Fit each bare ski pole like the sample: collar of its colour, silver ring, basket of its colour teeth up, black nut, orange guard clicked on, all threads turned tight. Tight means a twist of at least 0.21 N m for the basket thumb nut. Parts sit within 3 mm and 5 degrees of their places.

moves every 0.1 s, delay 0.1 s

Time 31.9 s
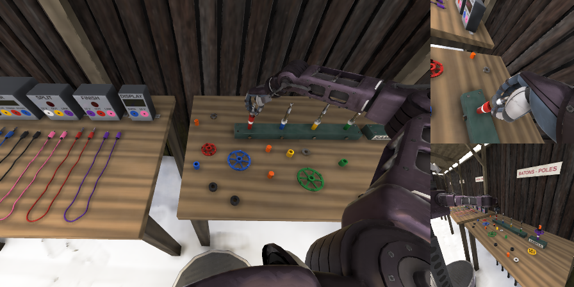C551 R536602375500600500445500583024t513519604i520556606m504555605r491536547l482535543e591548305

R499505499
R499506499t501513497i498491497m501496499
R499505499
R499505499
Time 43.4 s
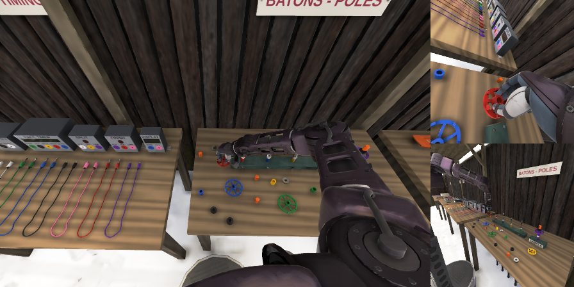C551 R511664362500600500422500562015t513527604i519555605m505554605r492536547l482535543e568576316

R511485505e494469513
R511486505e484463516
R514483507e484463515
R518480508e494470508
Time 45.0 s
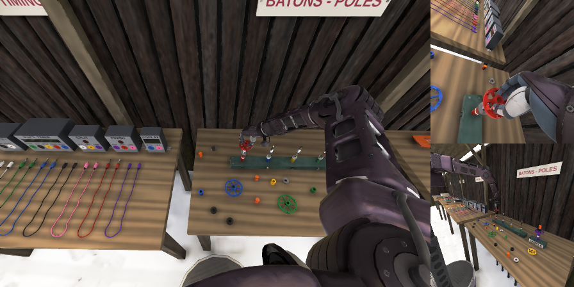C551 R537651374500600500420500560015t513527604i519555605m505554605r492536547l482535543e569557320

hold
R499499499
R499499500
hold
R499499499
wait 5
R499500499
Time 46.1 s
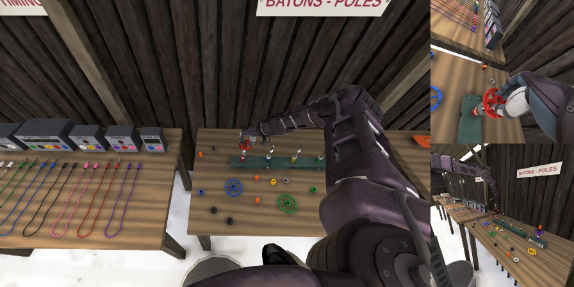C551 R537651375500600500420500560015t513527604i519555605m505554605r492536547l482535543e569557321

R499502499t500515495i500492498m500492496
R500504499e496504502
R500505499e495504502
R499505499
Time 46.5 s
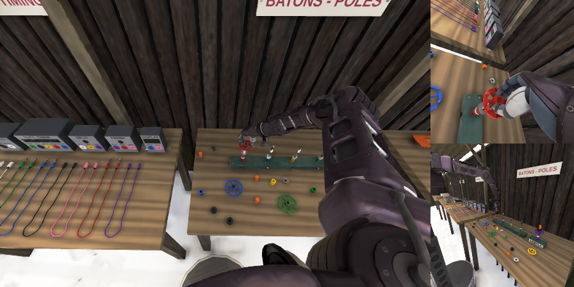C551 R537652375500600500420500560015t513527604i521555605m505554604r492536547l482535543e568557321

R499506498
R499505498
R499505499
R500505499
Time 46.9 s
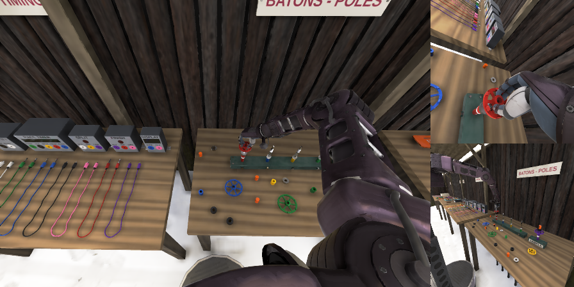C551 R537654375500600500420500560015t512527604i521554605m506554604r492536547l482535543e567559321

R500505499
R499505499t502515495
R499505498
R499505499
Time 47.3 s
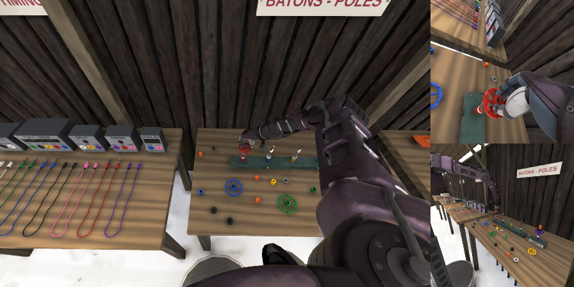C551 R537657375500600500420500560015t512526604i521554605m506554604r492536547l482535543e566562321

R499505499
R500505499
R500505498
R499505498
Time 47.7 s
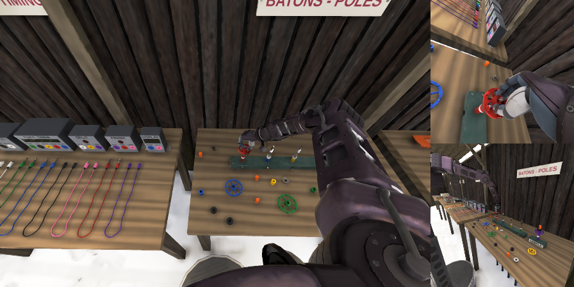C551 R537659375500600500420500560015t513526604i521554605m506554604r492536547l482535543e565564321

R499505499
R499505499t503516495
R499505499
R499505499
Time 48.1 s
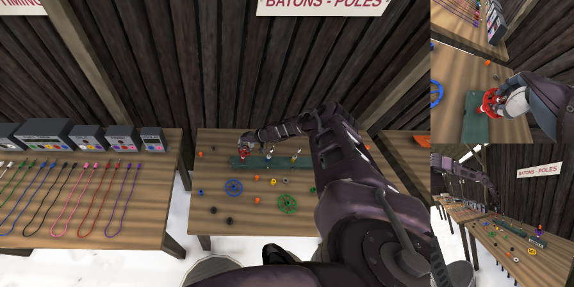C551 R537662375500600500420500560015t513526604i521555605m506554604r492536547l482535543e564567321

R499505499
R500505498
R499499499
R499498499
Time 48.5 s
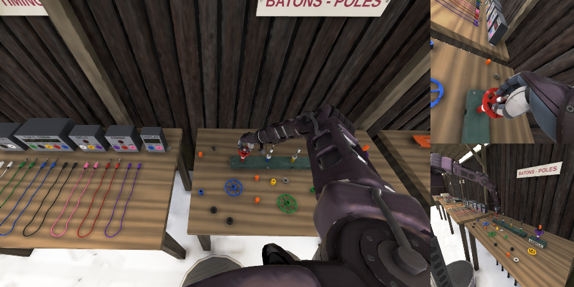C551 R537663375500600500420500560015t514527604i521555605m505554604r492536547l482535543e563569321

hold
hold
hold
hold
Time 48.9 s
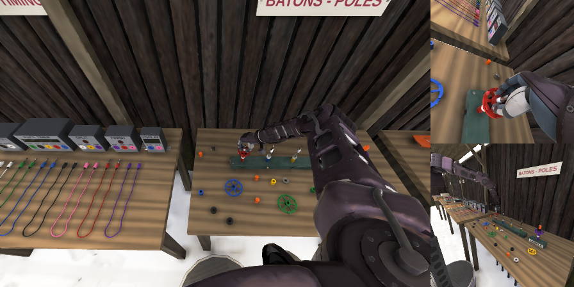C551 R537663375500600500420500560015t514526604i521555605m506553604r492536547l482535543e564568320

hold
R500498499
hold
R500500499
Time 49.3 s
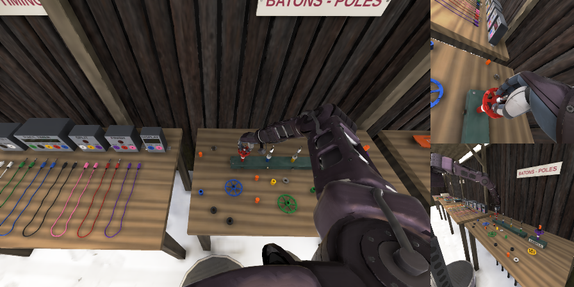C551 R537662375500600500420500560015t514526604i521555605m506553604r492536547l482535543e564568320

R500503499
R500505499
R499506498
R499505499
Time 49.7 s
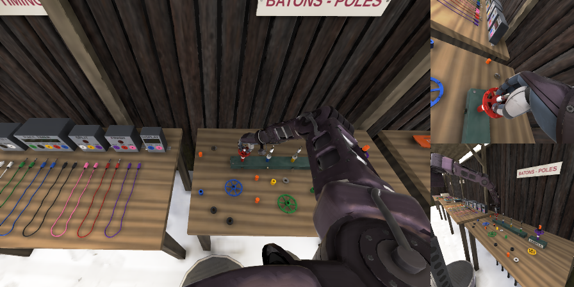C551 R537664375500600500420500560015t514527604i521555605m506553604r492536547l482535543e563570320

R499505498
R499505498
R500499499
R500499499i498491497m499493497
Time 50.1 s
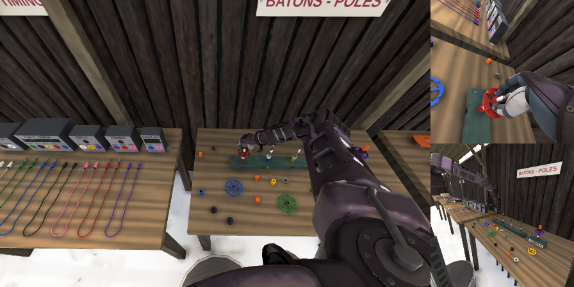C551 R537665375500600501420499560015t514527604i521555605m506553604r492536547l482535543e562572320

hold
hold
hold
hold
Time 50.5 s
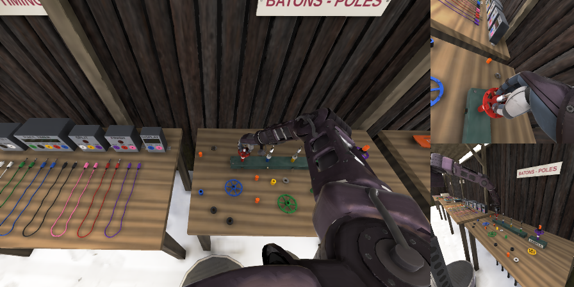C551 R537665375500600500420500560015t514527604i520555605m505553604r492536547l482535543e563571320

R499499499t500508498i499495499m500497499
R499497499t500499500i500499500m501500500
R500489499500503500500t500498500i500502500m500502500
R500479498500506500500t500496500i500504500m500504500
R499466495500508500500t500489500i500511500m499511500r500500501l500500501
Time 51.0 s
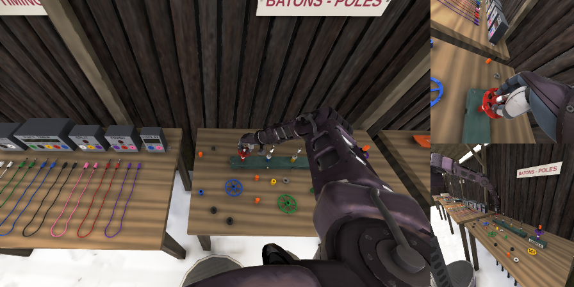C551 R537663375500600500421500561018t514524604i521556605m505554604r492536547l482535543e564569320

R499459490500509500500t499485500i500514500m500514501r500497503l500498504
R500460478500509500500t499488500i500509500m500511501r500499505l500499504
R501468465500509500500m501505501r500499503
R500480452499508500500r500500502l501499502e545489470
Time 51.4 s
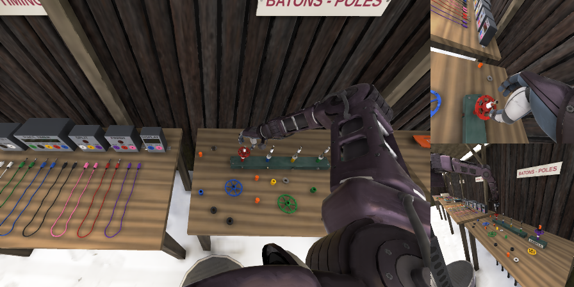C551 R537649371500600501429500570043t513512604i521568605m505567605r492534550l482533546e574553318

R499489443499508501500r500501503l501499503e550509460
R500497438499508500500e546522455
R501499443500507500500m500501500r500500503l500500502e536521458
R500500459500505500500l500500501e521513472
